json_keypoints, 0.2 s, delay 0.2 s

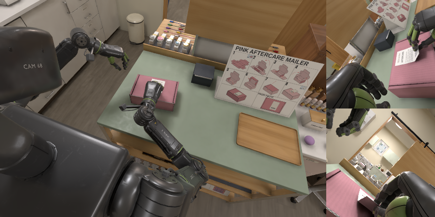R 511 -22 957, 67 3 -74, 73 18 66, 0, tips 15 41 124, 22 52 125, 4 51 125, -12 47 121, -27 49 109. L 539 164 1013, 11 -14 -98, -62 76 -18, 10, tips 15 -34 124, 21 -60 126, 4 -59 125, -13 -60 122, -28 -63 109. Base. Camera 23 -218 1580, 53 15 -83, 35 -94 5
{"right": {"points": [431.2, -26.1, 1046.6, 503.9, -23.8, 950.6, 518.5, -20.3, 963.9], "thumb": [15.5, 40.7, 123.6], "index": [21.7, 51.9, 125.0], "middle": [4.2, 51.2, 125.3], "ring": [-12.1, 47.0, 120.6], "little": [-27.5, 49.1, 109.0]}, "left": {"points": [525.1, 180.3, 1131.3, 529.1, 175.7, 1010.5, 548.0, 152.4, 1015.9], "thumb": [15.1, -34.1, 124.4], "index": [20.8, -59.7, 125.5], "middle": [4.1, -59.5, 124.9], "ring": [-12.7, -60.4, 121.6], "little": [-27.9, -62.6, 109.3]}, "base": [0.0, 0.0, 0.000]}

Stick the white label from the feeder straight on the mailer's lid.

{"right": {"points": [430.4, -27.6, 1045.5, 503.1, -25.4, 949.5, 517.7, -21.8, 962.7], "thumb": [16.5, 51.6, 119.5], "index": [20.8, 45.2, 122.3], "middle": [4.8, 47.5, 123.3], "ring": [-12.1, 46.9, 120.5], "little": [-27.3, 49.9, 108.9]}, "left": {"points": [525.2, 180.6, 1131.3, 529.1, 176.0, 1010.5, 548.1, 152.7, 1015.9], "thumb": [15.1, -33.9, 124.4], "index": [20.7, -59.8, 125.5], "middle": [4.1, -58.9, 124.6], "ring": [-12.7, -60.3, 121.7], "little": [-27.8, -63.2, 109.2]}}
